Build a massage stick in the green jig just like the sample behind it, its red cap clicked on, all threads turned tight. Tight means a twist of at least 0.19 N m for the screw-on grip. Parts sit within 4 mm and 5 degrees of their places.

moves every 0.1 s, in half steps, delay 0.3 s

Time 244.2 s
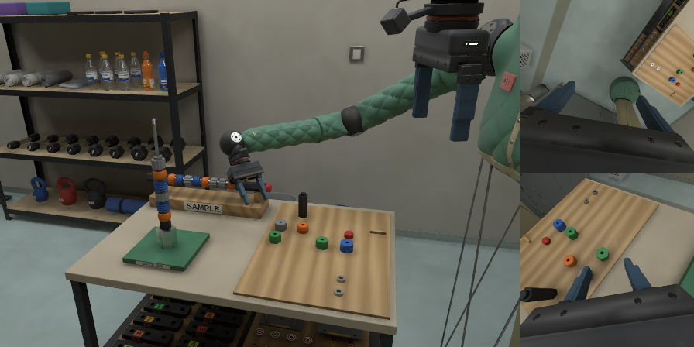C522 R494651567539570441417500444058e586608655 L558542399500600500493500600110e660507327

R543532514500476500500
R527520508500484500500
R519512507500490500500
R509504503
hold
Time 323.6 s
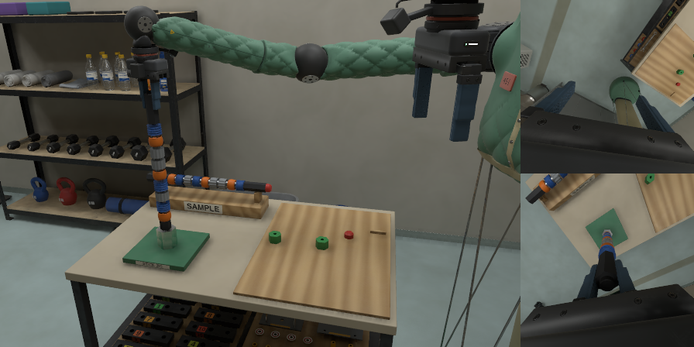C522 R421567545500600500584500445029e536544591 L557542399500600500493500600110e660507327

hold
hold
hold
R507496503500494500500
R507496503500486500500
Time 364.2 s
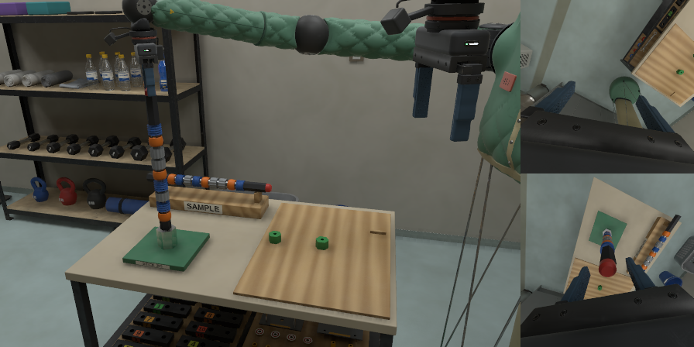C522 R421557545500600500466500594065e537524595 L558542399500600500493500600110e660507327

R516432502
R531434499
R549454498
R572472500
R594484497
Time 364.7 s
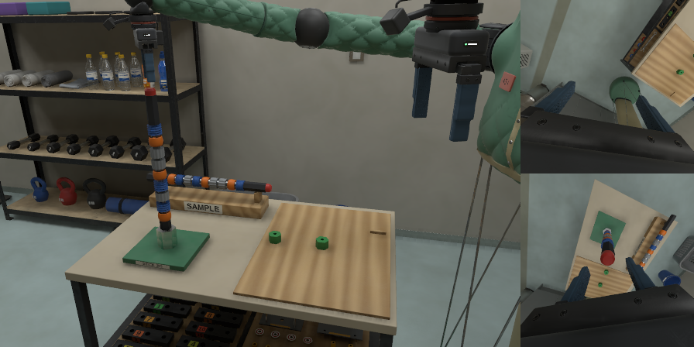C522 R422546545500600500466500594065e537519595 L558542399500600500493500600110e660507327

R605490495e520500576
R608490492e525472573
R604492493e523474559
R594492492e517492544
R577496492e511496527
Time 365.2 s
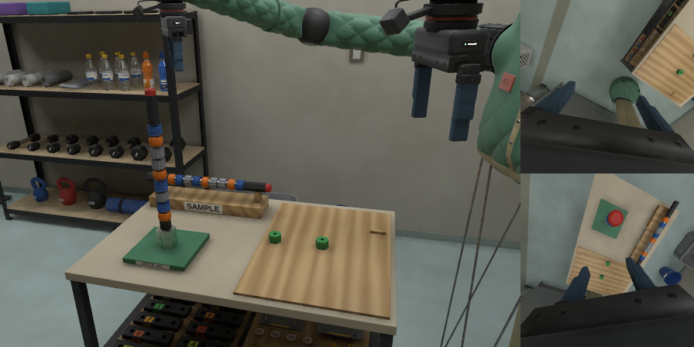C522 R444541543499600501466499594065e542519616 L557542399500600500493500600110e660507327

R560496496e511482519
R540498499e504486507
R526496502e501496497
R514498503
hold
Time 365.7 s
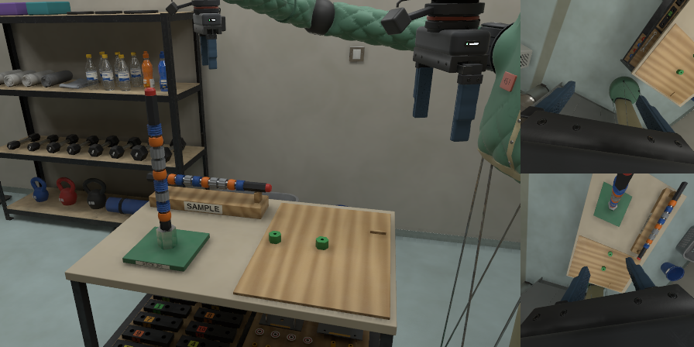C522 R464539541499600501466499594065e548512632 L558542399500600500493500600110e660507327

hold
hold
hold
hold
hold
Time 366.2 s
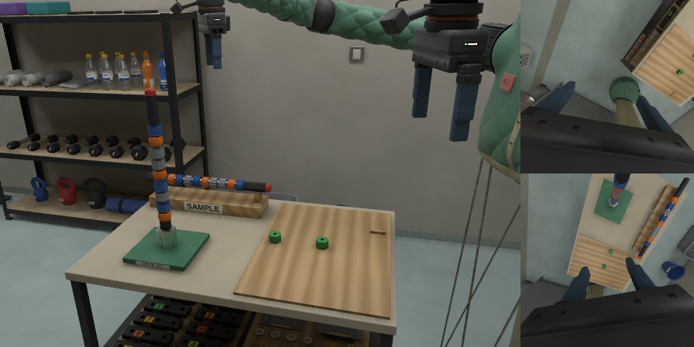C522 R466539541500600500466500594065e549511634 L557542399500600500493500600110e660507327

hold
hold
hold
hold
hold
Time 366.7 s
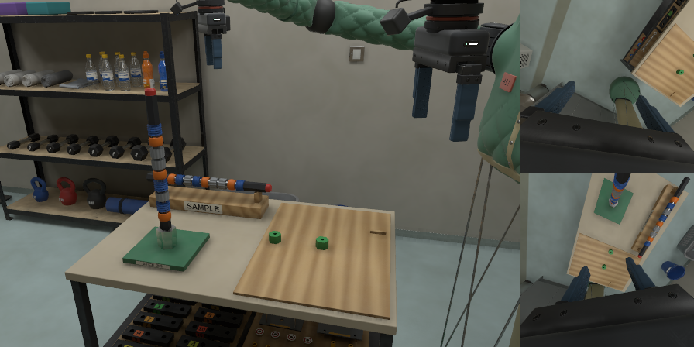C522 R466539541500600500466500594065e549511634 L557542399500600500493500600110e660507327

done
